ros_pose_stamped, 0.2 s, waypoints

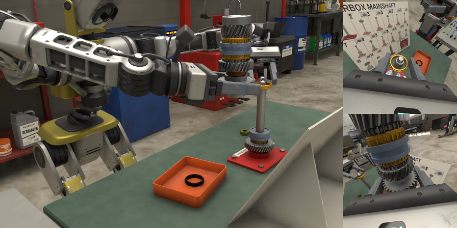R 659 -48 1061, 59 80 -15, 80 -59 0, 73. L 548 223 1002, 54 -69 -48, -78 -62 1, 50. Base. Camera 991 -580 1217, -67 67 -33, 71 70 -4
right_pose: {position: {x: 0.6587, y: -0.0475, z: 1.0606}, orientation: {x: -0.678, y: -0.341, z: -0.581, w: 0.295}}
right_gripper: {position: 0.0732}
left_pose: {position: {x: 0.5479, y: 0.2229, z: 1.0021}, orientation: {x: 0.775, y: -0.372, z: 0.458, w: 0.226}}
left_gripper: {position: 0.0501}
base: {forward: 0.0000, left: 0.0000, turn_left: 0.000}

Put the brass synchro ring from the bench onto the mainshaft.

right_pose: {position: {x: 0.6573, y: -0.0475, z: 1.0657}, orientation: {x: -0.677, y: -0.341, z: -0.582, w: 0.295}}
right_gripper: {position: 0.0631}
left_pose: {position: {x: 0.5457, y: 0.2232, z: 0.9580}, orientation: {x: 0.774, y: -0.373, z: 0.459, w: 0.226}}
left_gripper: {position: 0.0401}
base: {forward: -0.0002, left: 0.0001, turn_left: 0.000}
